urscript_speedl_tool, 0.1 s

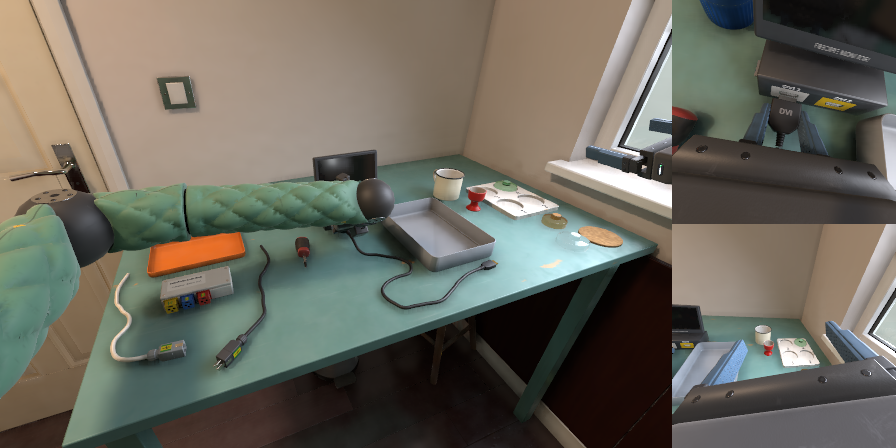R 510 161 554, -16 7 98, 92 -35 18, 110. L 19 436 706, -26 71 66, 93 0 36, 38. Camera 459, 0 52 86, 100 0 0

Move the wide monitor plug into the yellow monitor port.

speedl(in_tool([0.001, 0.003, -0.010, 0.00, 0.00, 0.00]), a=5) # right
rq_move(0) # right
speedl(in_tool([-0.027, 0.036, -0.033, 0.00, 0.00, 0.00]), a=5) # left
rq_move(254) # left
